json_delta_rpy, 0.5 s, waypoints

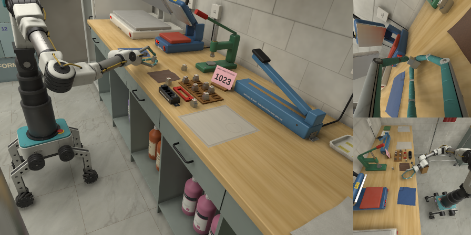R 650 -255 899, 90 36 -24, -23 -8 -97, 26, tips 0 -18 198, 18 10 198, -18 9 199. Base. Camera -37 -1498 1424, 49 68 -55, 84 -54 8

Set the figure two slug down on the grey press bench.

{"arm": {"position": {"x": 0.1, "y": 0.2, "z": -11.4}, "grip": 0.06, "thumb": {"thumb_x": 0.0, "thumb_y": 2.0, "thumb_z": -0.7}, "index": {"index_x": -13.8, "index_y": -3.7, "index_z": -4.6}, "middle": {"middle_x": 12.3, "middle_y": -2.2, "middle_z": -3.3}}}
